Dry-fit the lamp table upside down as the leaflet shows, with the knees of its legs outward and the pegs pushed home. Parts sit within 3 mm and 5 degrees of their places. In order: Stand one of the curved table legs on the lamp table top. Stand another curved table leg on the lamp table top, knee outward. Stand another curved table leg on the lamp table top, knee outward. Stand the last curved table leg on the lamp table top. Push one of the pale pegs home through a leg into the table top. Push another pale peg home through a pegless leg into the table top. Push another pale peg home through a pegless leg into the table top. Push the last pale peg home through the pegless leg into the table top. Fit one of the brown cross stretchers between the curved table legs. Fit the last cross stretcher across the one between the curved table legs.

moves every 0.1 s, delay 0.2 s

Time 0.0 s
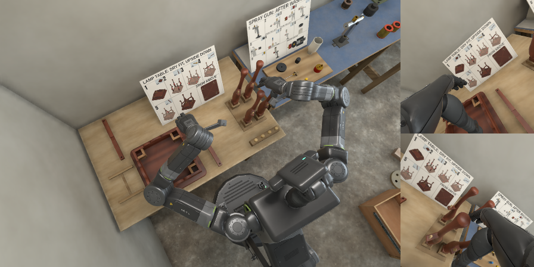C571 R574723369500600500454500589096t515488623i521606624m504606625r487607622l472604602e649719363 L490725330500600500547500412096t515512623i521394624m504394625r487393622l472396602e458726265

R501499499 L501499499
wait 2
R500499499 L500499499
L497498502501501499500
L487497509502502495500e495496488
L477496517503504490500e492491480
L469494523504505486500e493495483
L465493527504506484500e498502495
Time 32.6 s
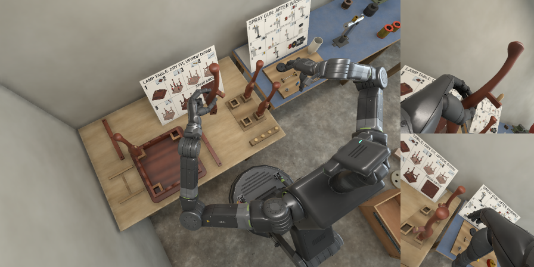C571 R603714385500600500450500586096t515488623i521606624m504606625r487607622l472604602e682705378 L505692352569514571569519430025t514475624i524435625m506434625r490457556l478458551e492739237

L470513486500481500500
L471516484500481500500
L471518482500481500500
L472520479500481500500
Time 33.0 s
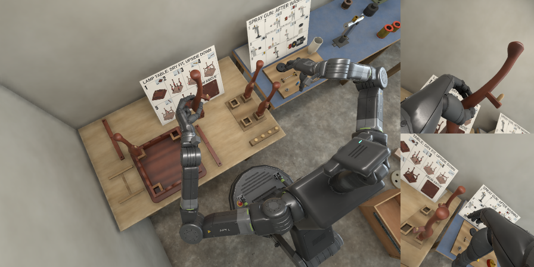C571 R603714385500600500450500586096t515488623i521606624m504606625r487607622l472604602e682705378 L491697347546514588586519452025t514475624i524435625m506434625r490457556l478458551e493740226

L473522476500481500500
L475523473500481500500
L476523470500481500500
L477521467500481500500
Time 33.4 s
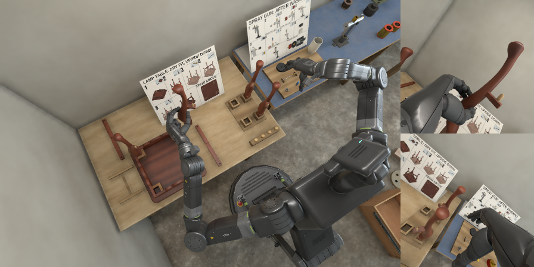C571 R603714385500600500450500586096t515488623i521606624m504606625r487607622l472604602e682705378 L477706337519513597596520478025t514475624i524435625m506434625r490457556l478458551e499750219

L478520463500480500500
L480518460500480499500e525529491
L481516459500481499500e525525491
L482514457500481500500e526523492
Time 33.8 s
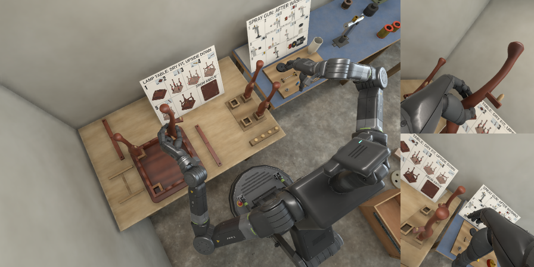C571 R603714385500600500450500586096t515488623i521606624m504606625r487607622l472604602e682705378 L466715323491513599598520506025t514475624i524435625m506434625r490457556l478458551e510763215

L484513456500481500500e526522494
L486512455499480500500e525521496
L486512456499480499500e524519498
L487511457500481499500e524517500
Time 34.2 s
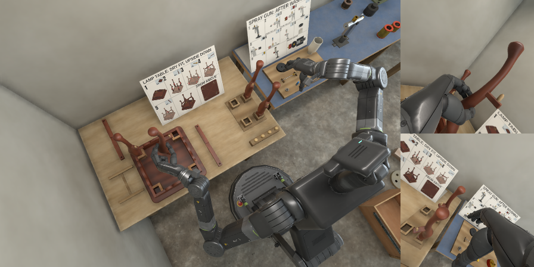C571 R603714385500600500450500586096t515488623i521606624m504606625r487607622l472604602e682705378 L457721304464513592592520533025t514475624i524435625m506434625r490457556l478458551e520772211

L488512458500481500500e523517502
L490512460500480500500e521517505
L491513463500480499500e519516509
L492513467500481499500e517514513
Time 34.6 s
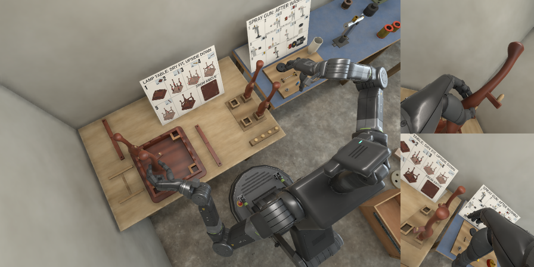C571 R603714385500600500450500586096t515488623i521606624m504606625r487607622l472604602e682705378 L451726285440513579579520558025t514475624i524435625m506434625r490457556l478458551e530779211

L493515471500480499500e515514516
L495516478500480500500
L496518485500482500500
L499520493500487500500
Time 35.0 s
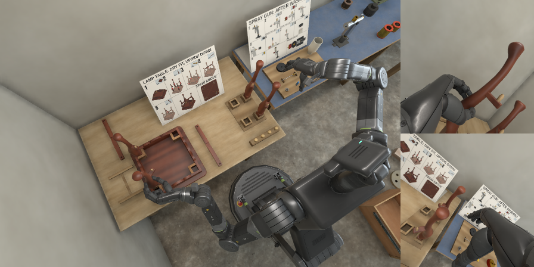C571 R603714385500600500450500586096t515488623i521606624m504606625r487607622l472604602e682705378 L447732270420513558560520578025t514475624i524435625m506434625r490457556l478458551e537785217

L501519498500492500500
L501512499
Le501500499
hold
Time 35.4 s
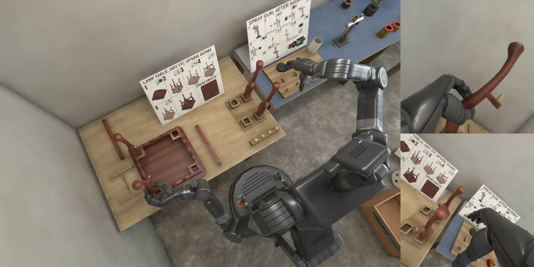C571 R603714385500600500450500586096t515488623i521606624m504606625r487607622l472604602e682705378 L446740267411513543545520587025t514475624i524435625m506434625r490457556l478458551e542789224

hold
hold
hold
L501498501
hold
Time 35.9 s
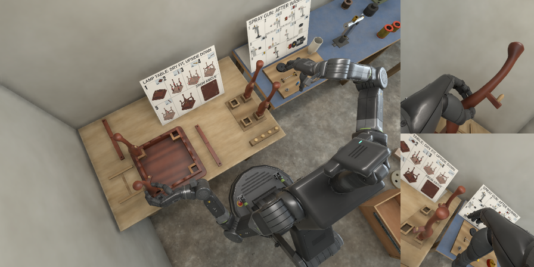C571 R603714385500600500450500586096t515488623i521606624m504606625r487607622l472604602e682705378 L445741267411513543545520587025t514475624i524435625m506434625r490457556l478458551e542788223

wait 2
L501500499
L502502498500499500500
L502503498
L502503499501499499500
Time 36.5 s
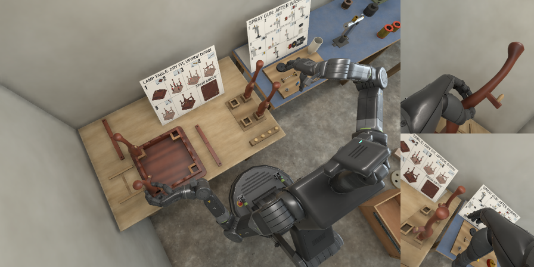C571 R603714385500600500450500586096t515488623i521606624m504606625r487607622l472604602e682705378 L446741267411513543545520587025t514475624i524435625m506434625r490457556l478458551e542789223

L501503499
L501503499
hold
L500500498
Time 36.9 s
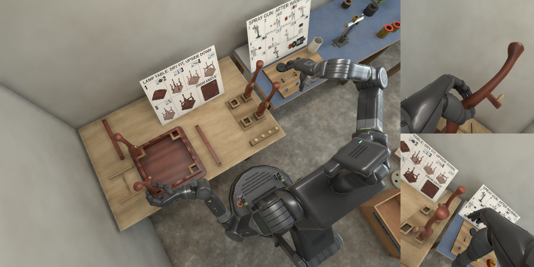C571 R603714385500600500450500586096t515488623i521606624m504606625r487607622l472604602e682705378 L446743266410514542544519588025t514475624i524435625m506434625r490457556l478458551e544789223

L500499496
L500499495
L500499495
L499499495
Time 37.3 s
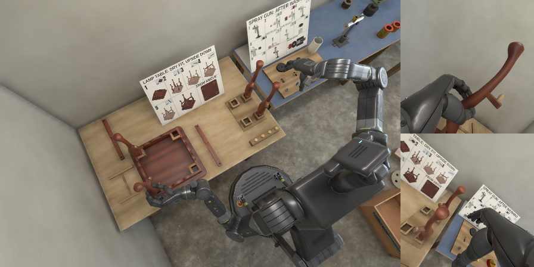C571 R603714385500600500450500586096t515488623i521606624m504606625r487607622l472604602e682705378 L446743265410514542544519588025t514475624i524435625m506434625r490457556l478458551e544789222

hold
L500501498
L501502500
L501504501
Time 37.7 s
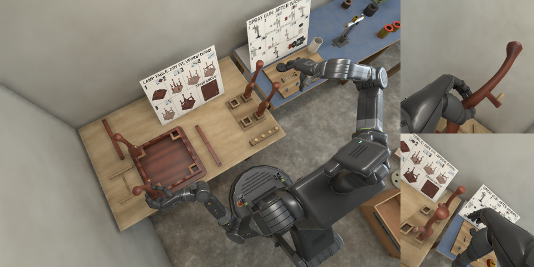C571 R603714385500600500450500586096t515488623i521606624m504606625r487607622l472604602e682705378 L445744264410514542544519588025t515475624i524435625m506434625r490457556l478458551e545789222

L501504502e502500498
L501504502
L502504502
L502504502
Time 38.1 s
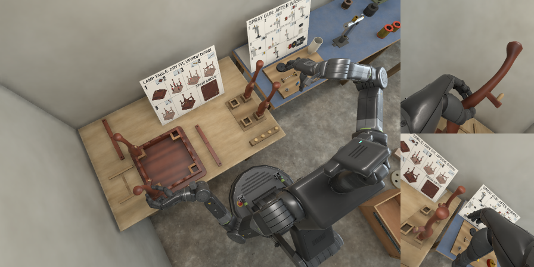C571 R603714385500600500450500586096t515488623i521606624m504606625r487607622l472604602e682705378 L445746264410514542544519588025t515475624i524435625m506434625r490457556l478458551e546789221

L501504501
L501504500
L501505500
L501505500
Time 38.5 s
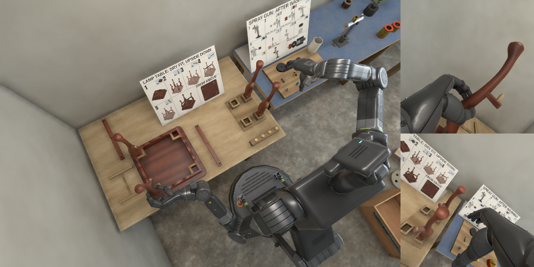C571 R603714385500600500450500586096t515488623i521606624m504606625r487607622l472604602e682705378 L446748265410514542544519588025t514475624i524435625m506434625r490457556l478458551e548790222

L500505500
L500505500
L501504500
L501504500
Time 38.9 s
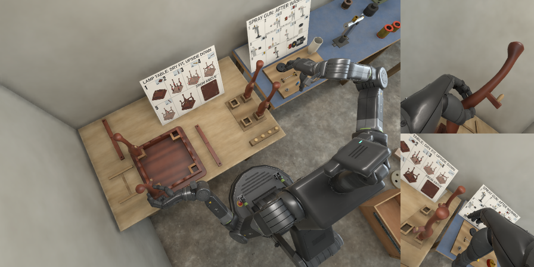C571 R603714385500600500450500586096t515488623i521606624m504606625r487607622l472604602e682705378 L446751265410514542544519588025t514475624i524435625m506434625r490457556l478458551e549790222

L501504500
L501504500
L501504500
L500504500e501500496
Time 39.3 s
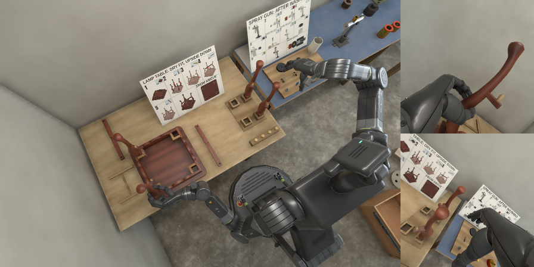C571 R603714385500600500450500586096t515488623i521606624m504606625r487607622l472604602e682705378 L446753265410514542544519588025t514475624i524435625m506434626r490457556l478458551e551791222

L500503499
L501502499
L501501500
hold
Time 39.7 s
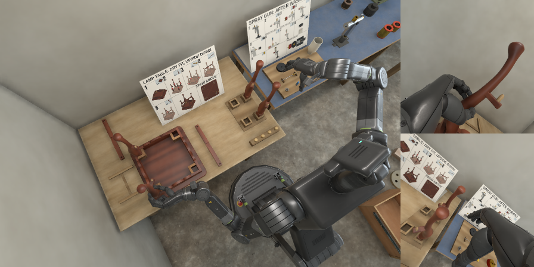C571 R603714385500600500450500586096t515488623i521606624m504606625r487607622l472604602e682705378 L446755265410514542544519588025t514475624i524435625m506434626r490457556l478458551e552791221

Li499509498m500511496
hold
hold
hold
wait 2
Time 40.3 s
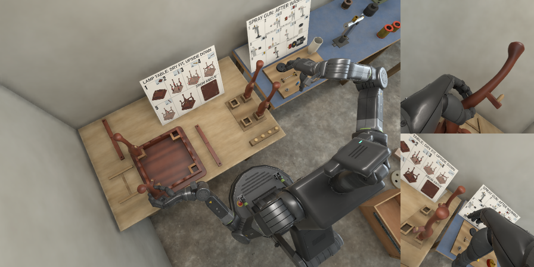C571 R603714385500600500450500586096t515488623i521606624m504606625r487607622l472604602e682705378 L446755265410514542544519588025t515475624i524435626m506434626r490457556l478458551e552791221

Ri501500500r500487501l500497502
Ri502500500m501500500r500460494l502476507
Ri502500500m502500500r502439468l506444494
Rr503450451l507440465
Rr502476457l504463454
Rr501495479l501492468
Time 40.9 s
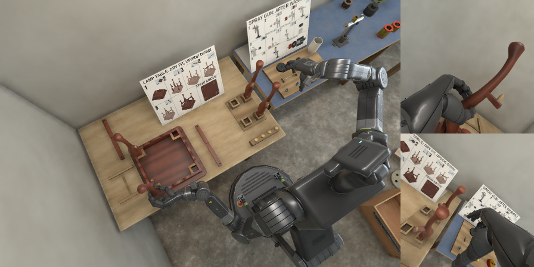C571 R603714385500600500450500586096t515488623i523605624m505606625r488551603l476560605e682705378 L446755265410514542544519588025t515475624i524435626m506434626r490457556l478458551e552791221

Rl500501486
Rr500501495l501501494 Lt502481495m500510496
Lt501491498i499504499m500504498
Lt500501500i500499500m499500500
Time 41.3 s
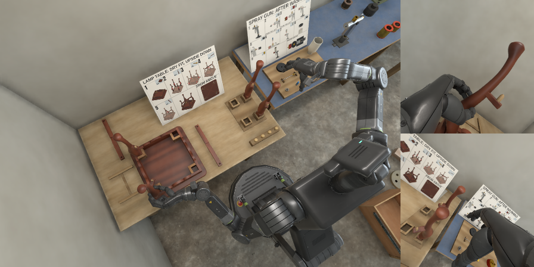C571 R603714385500600500450500586096t515488623i523606624m506606625r490539571l478539562e682705378 L446755265410514542544519588025t515475624i524435626m506434626r490457556l478458551e552791221

Lm500499500
Rr500500499 L500500500t500501500i500498500m500498500
Lt500502500i500498500m500498500
Lt500504500i500496500m500496500
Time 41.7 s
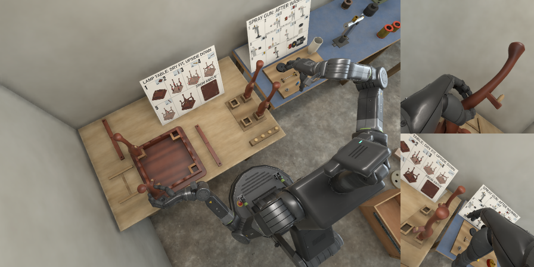C571 R603714385500600500450500586096t515488623i523606624m506606625r490540567l479539559e682705378 L446756265410514542544519588029t514477625i524434626m506432626r490457556l478458551e552791221

Lt500508500i500490500m500491500r500502504l501502503
Lt501511500i500487500m500488500l501503504
Lt501507500r500502507l500501503
Lr500500504l500501502
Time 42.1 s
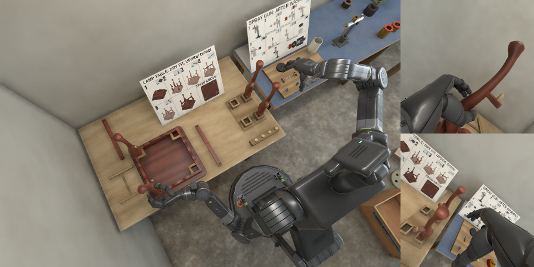C571 R603714385500600500450500586096t515488623i523606624m506606625r490540566l479539559e682705378 L446756265410514542544519588046t515484625i524424626m506423626r490458559l479460554e552791221

Lr500500504l500500502
L501499499
L507498496r500500502l500500502
L516496492r500500502
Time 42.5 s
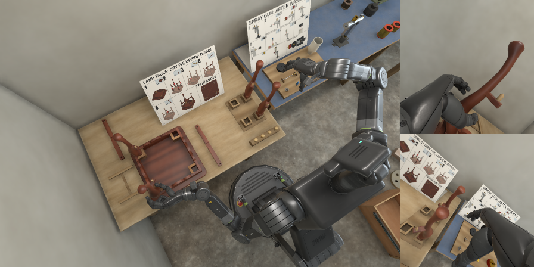C571 R603714385500600500450500586096t515488623i523606624m506606625r490540566l479539559e682705378 L446756265410514542544519588054t515488625i524419626m506418626r490459564l478460556e552791221

L525495489498500500500l500500502
L531496487496499499500r500501501e524499484
L530505490492497498500e523498485
L525516495488495497500l501500501e515495482
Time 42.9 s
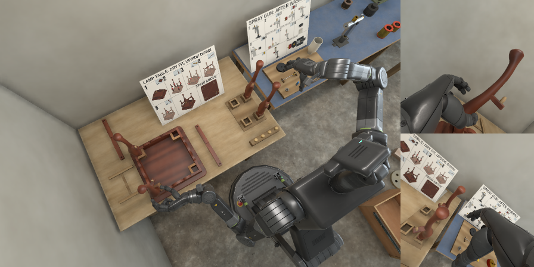C571 R603714385500600500450500586096t515488623i523606624m506606625r490540566l479539559e682705378 L455755260410516541544521587054t515488625i524419626m506418626r490459566l478460558e560791216

L521525498485494496500e511494484
L519527499484494495500e509495488
L520527499484493494500l500501501e504495487
L521524498484493494500e505496490
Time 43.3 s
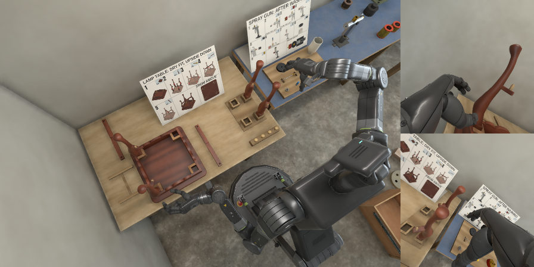C571 R603714385500600500450500586096t515488623i523606624m506606625r490540566l479539559e682705378 L465764258409528529539537585054t515488625i524419626m506418626r490460566l479460559e566789210

L522523498484494494500e510498495
L521523498485494493500e504497493
L515516499490496495500e497496492
L506506499
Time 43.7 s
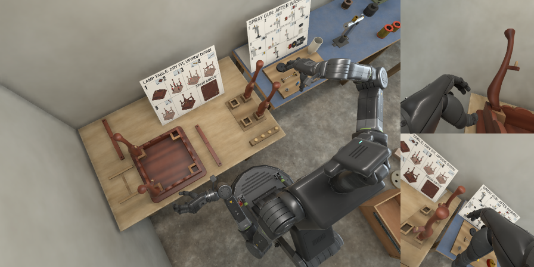C571 R603714385500600500450500586096t515488623i523606624m506606625r490540566l479539559e682705378 L475775257410542512535552578054t515488625i524419626m506418626r490460566l479461560e568787206

L500501500499500499500
hold
hold
hold
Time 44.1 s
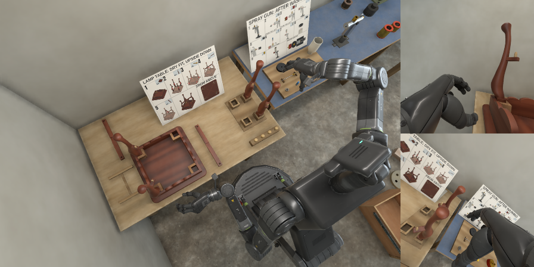C571 R603714385500600500450500586096t515488623i523606624m506606625r490540566l479539559e682705378 L476777256411544510535555576054t515488625i524419626m506418626r490460566l479461560e567787205

hold
hold
L499500500
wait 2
R502510509500500507500t500501500i500497501m500499500e520508496
R503521518501499514500t500506501i500490501m500493500
R505527523501499518500t500512501i500486501m500488500
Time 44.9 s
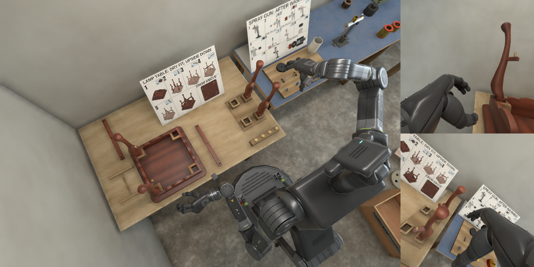C571 R603716386496600500450498586096t515488623i523605624m506606625r490540566l479539559e685706378 L476777256411544510535554576054t515488625i524419626m506418626r490460566l479461560e567787205

R505528523500499519500t500515501i501488500m500488500
R504528523500499520500t500512500i501489500m500488500
R503527521501499520500t500511500i500489500m500488500 L500500500
R503526521501499519500t500506500i500496500m500489500
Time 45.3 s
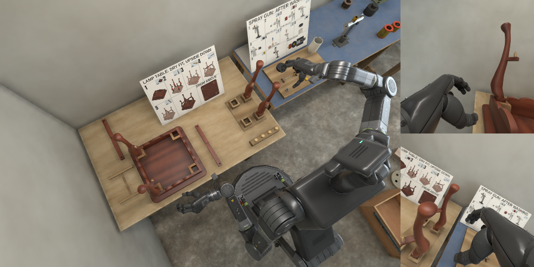C571 R604728396470595500451484585072t515504624i524589626m506592625r490540566l479539559e703719371 L476777257411544510535555576054t515488625i524419626m506418626r490460566l479461560e567787205

R502526521500499519500t500506500i500496500m500495500
R501524521500499519500t500504500m500496500
R501523520500499519500t500504500i500497500
R499521518500499519500t501513499i499493499m500493499r500500497l500500498
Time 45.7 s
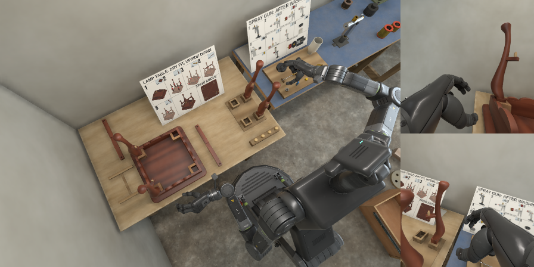C571 R604738405444583500456470584055t515511624i524582626m506582625r490540566l479539559e715725362 L476777256411544510535555576054t515488625i524419626m506418626r490460566l479461560e567787205

R498519517501499519500t500502500i500499500m500499500r500500499l500500501
R497516515501499520500t500498500m500501500r500500501l500500501
R495512513500498519500
R492509510499497519500r500500501
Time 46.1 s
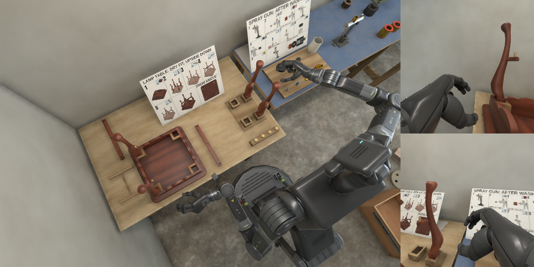C571 R603746412423564500464458583048t515516624i524579626m506579625r490540565l479539559e719731358 L476777256411544510535555576054t515488625i524419626m506418626r490460566l479461560e567787205

R489505509499496519500i500501500
R485501507498494517500
R482496506497493516500
R479495505494490513500
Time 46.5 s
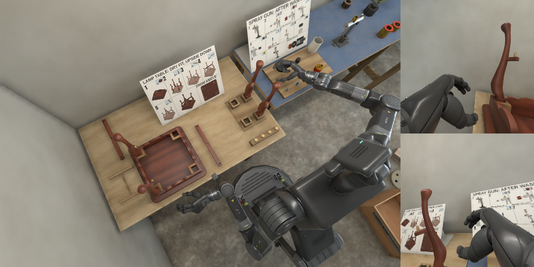C571 R598748416409541493471451582051t515514624i524580626m506580625r490540566l479539560e715733361 L476777257411544510535555576054t515488625i524419626m506418626r490460566l479461560e567787205

R477497505492487508500
R478498506492485503500
R480502506491484499500
R482504506491484496500
